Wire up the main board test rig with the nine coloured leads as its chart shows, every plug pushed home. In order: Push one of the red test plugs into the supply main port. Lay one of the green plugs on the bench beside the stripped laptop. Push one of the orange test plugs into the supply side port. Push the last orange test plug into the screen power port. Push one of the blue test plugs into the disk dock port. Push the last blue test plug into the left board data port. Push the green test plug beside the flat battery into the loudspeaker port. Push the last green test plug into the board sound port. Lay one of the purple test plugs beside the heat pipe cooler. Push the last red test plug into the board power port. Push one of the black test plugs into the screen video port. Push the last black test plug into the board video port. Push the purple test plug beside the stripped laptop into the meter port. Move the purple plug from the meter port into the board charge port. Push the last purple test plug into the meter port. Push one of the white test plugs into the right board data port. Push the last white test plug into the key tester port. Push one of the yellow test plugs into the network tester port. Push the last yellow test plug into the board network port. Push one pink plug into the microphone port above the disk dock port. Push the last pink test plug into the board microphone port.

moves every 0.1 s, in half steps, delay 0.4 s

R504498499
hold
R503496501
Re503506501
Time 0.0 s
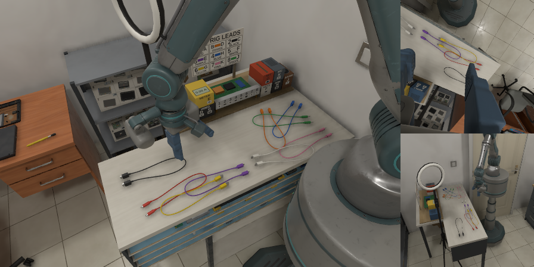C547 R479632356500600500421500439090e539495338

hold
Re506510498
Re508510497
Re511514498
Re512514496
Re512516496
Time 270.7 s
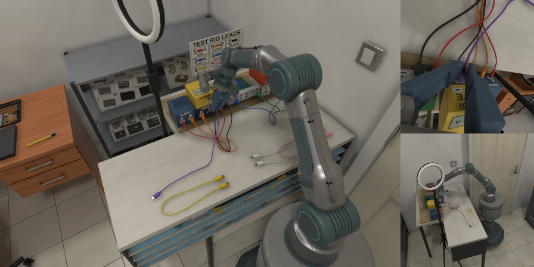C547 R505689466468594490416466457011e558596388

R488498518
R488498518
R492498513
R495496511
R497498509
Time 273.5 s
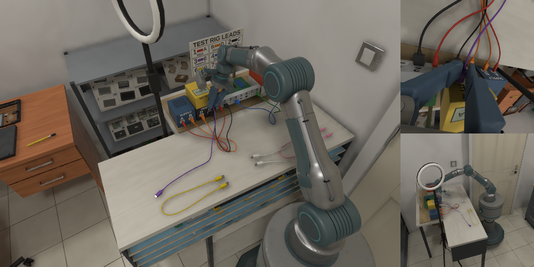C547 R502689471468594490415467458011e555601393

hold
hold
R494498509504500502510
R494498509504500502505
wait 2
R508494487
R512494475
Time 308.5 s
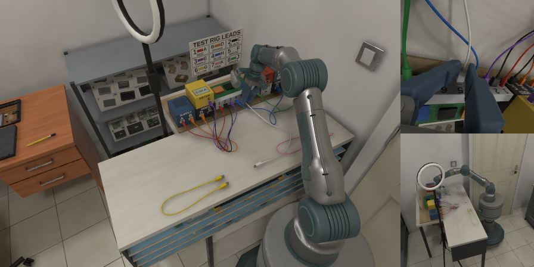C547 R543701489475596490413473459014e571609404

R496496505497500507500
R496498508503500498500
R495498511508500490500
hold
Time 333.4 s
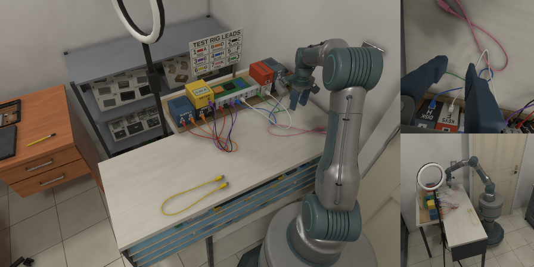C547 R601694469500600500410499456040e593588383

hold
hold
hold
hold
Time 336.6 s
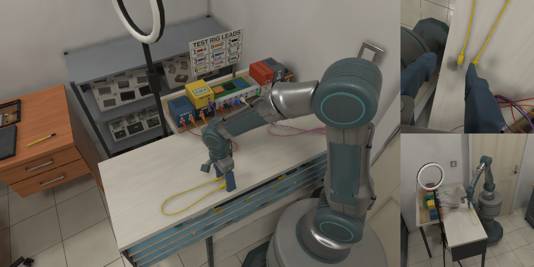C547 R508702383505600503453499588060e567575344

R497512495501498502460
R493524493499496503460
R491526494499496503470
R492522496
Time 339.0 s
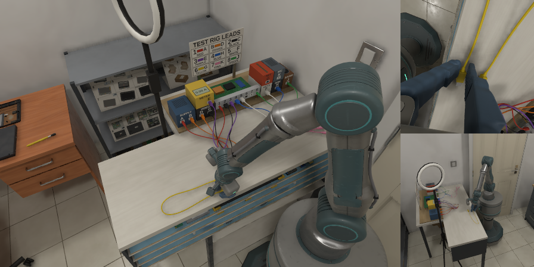C547 R507714377491597524452475584015e566575340

R505508497498502501493
R505508497498502501493
R505510497500500500493
hold
R505504497
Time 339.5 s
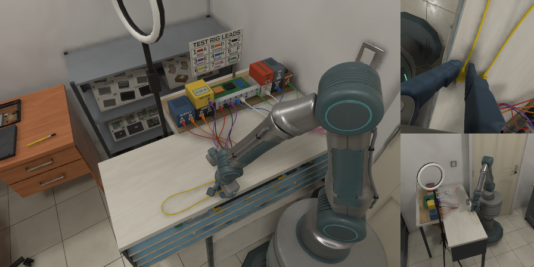C547 R507714377491597524452475584015e566575340

R505494497
R505478497
R502460499
R503454501
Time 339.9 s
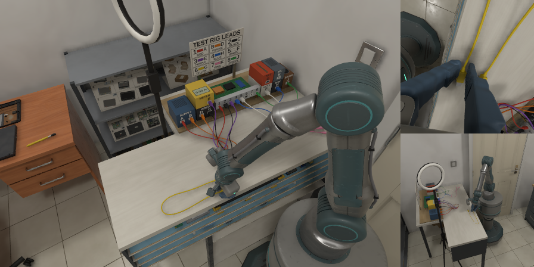C547 R507714377491597524452474584014e566575340

R503458501
R503470501
hold
hold
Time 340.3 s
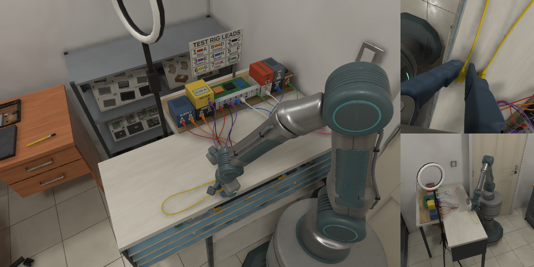C547 R508709377491597524452475584014e572574338

hold
hold
hold
R504498499
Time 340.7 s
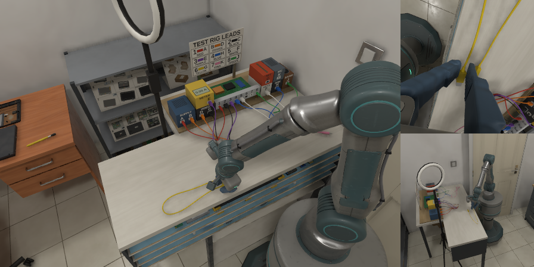C547 R508704377491597523452475584014e575573337

R506498501
hold
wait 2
R523484513500498500500
R548470528500494500500
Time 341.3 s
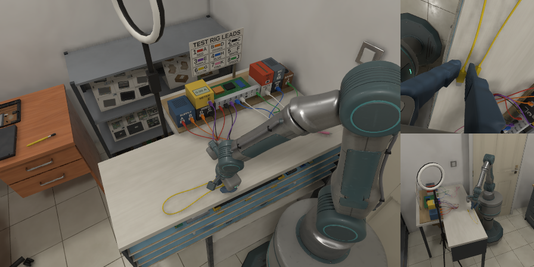C547 R508704377491597523452475584014e575573337

R570458539500490500500
R581452547502488499500
R584448551502486499500
R587450552502486499500
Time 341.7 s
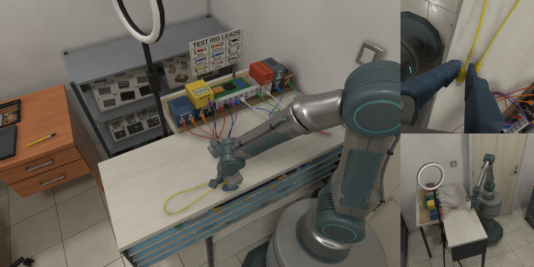C547 R513701380490597523450476583014e580572335

R588450554502486499500
R587452556502486496500
R586454558502482496500
R585458560502480496500
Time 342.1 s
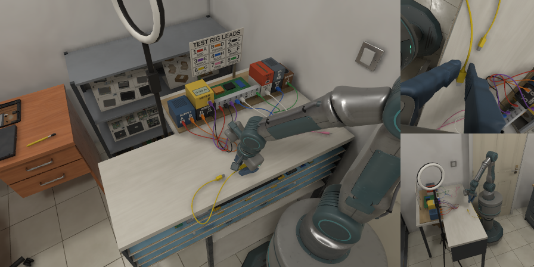C547 R530691391487597521442475578014e595571327

R586462562501478497500
R584464566501476497500
R584468569501474497500
R584468569501472497500
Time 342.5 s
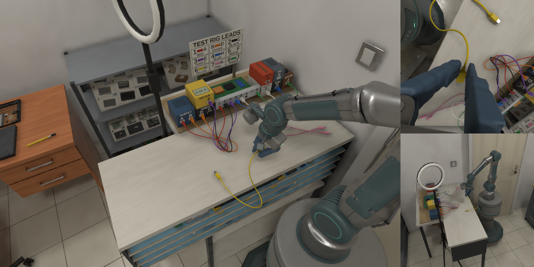C547 R548682403484597520432475569014e598572318

R584470569501470497500
R582470570501470497500
R577474576501468497500
R568478584501466497500
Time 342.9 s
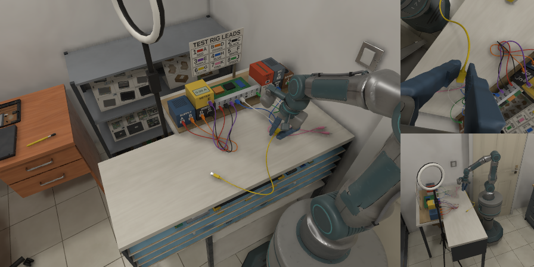C547 R565675418480597517420474555014e593571322

R553488595501462497500
R540494601501458497500
R528500604500458500500
R519504606500458500500
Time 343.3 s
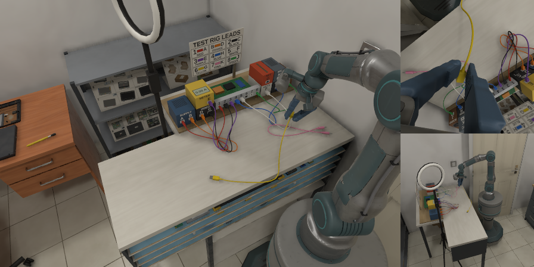C547 R581669434477597512409475534014e592572338

R513506607502456499500
R509506608503456501500
R506504608501456502500
R501508604501456502500
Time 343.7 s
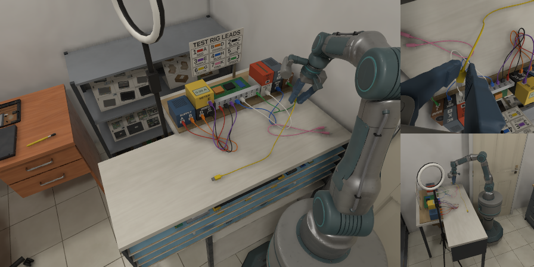C547 R588669457475597504403475504014e595577364

R491534586501462502500
R480562567502472503500
R473572555504482502500
R472564551503492501500
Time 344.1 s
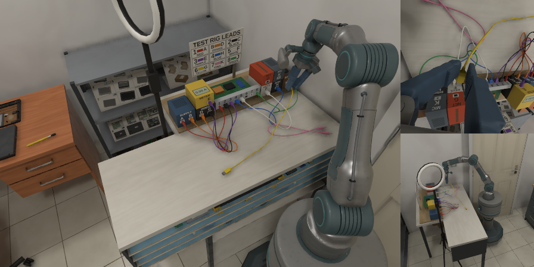C547 R589671480475597496407475472014e597591389

R475548544
R481530535
R488512518503500501500
hold
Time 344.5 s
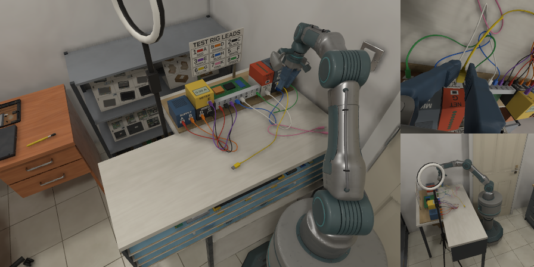C547 R585685493475596492413474458014e596604404

hold
hold
hold
hold
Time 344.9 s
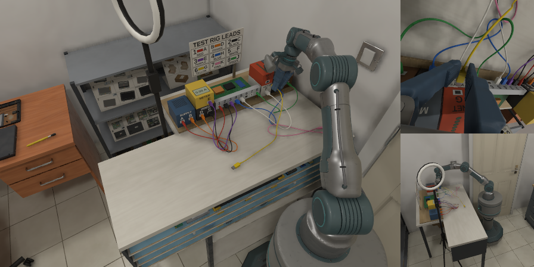C547 R582690498475596493413474458014e595609409

R498496497
hold
hold
R498498497
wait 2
R493496505
R486496512499498498500
R486498515
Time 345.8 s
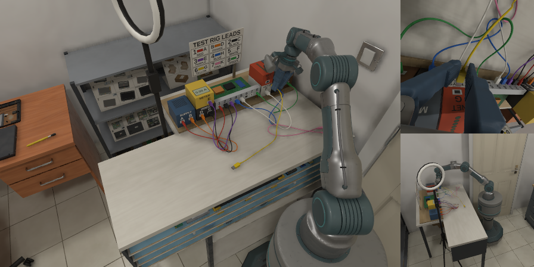C547 R582690498475596493413474458014e595609409

R489498512
R494496509
R494496509
R493496507
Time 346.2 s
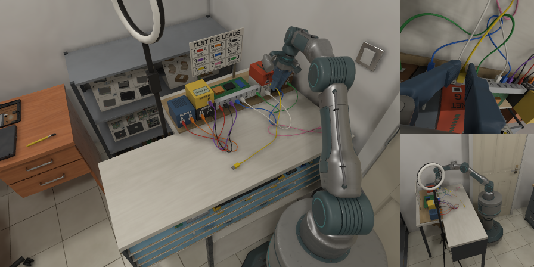C547 R580690501475597492413474457014e594612411

R495498506
hold
hold
hold
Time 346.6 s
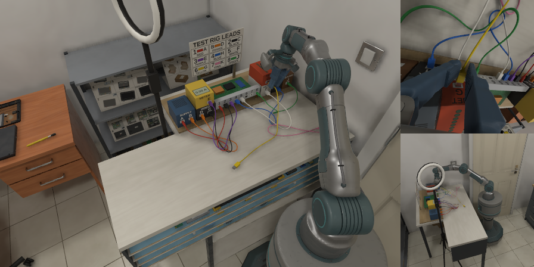C547 R578690503475597492413474457015e593615413

R497498502499500503500
R495496506499500506500
R494498509502500499500
R494498509506500491500
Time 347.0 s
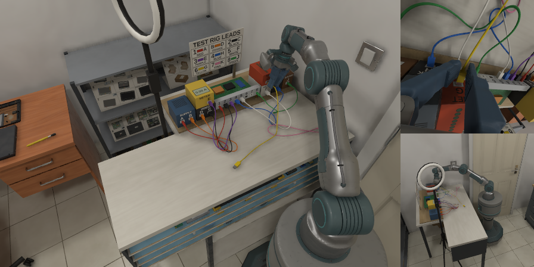C547 R578690504475597492413474457014e593616414

R492498510
R492498513501500502500
hold
R494498512502500503500
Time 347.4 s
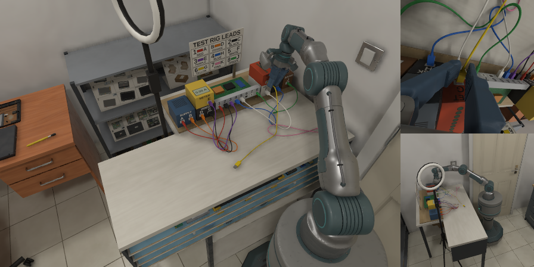C547 R578690504477597492413476457014e592617415

R495498503
hold
hold
R497498499
